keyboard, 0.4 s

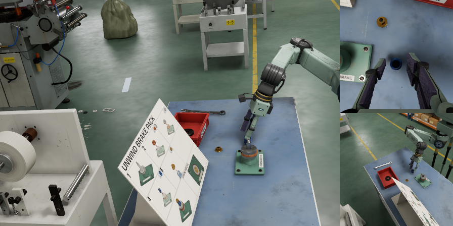R 200 779 1342, -40 92 3, 8 0 100, 46. Base. Camera 830, -6 44 90, 99 13 0

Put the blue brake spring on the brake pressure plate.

> f18
